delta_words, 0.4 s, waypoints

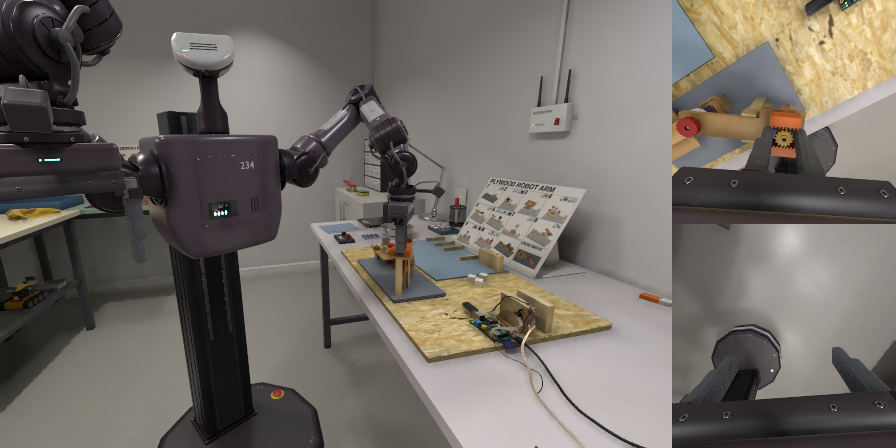R -275 112 320, 0 100 0, -73 0 -68, 110. L 161 257 809, 0 100 0, -37 0 -93, 25. Base. Camera 410, -1 23 97, 100 3 0

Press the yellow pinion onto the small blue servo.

R right 0 tipaway 0 L up 5 tipaway 0 open 5 B500500500
